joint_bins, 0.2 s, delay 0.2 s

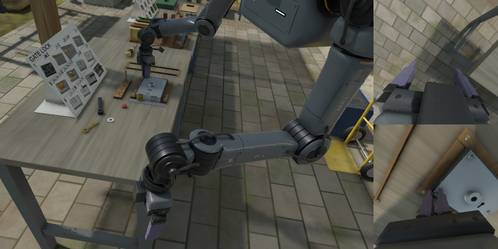R joints -4 30 40 56 -58 -61 -13, 273 -632 49, 0 0 -100, -41 91 0, 14. L joints -5 0 1 106 2 -92 -3, 440 252 179, 18 0 -98, 0 -100 0, 94. Torso joints 699. Base. Camera 507 589 761, -29 -71 -64, -95 30 10

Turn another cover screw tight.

124 144 99 127 124 153 70 38 128 128 128 128 128 128 128 255 128 128 128 128
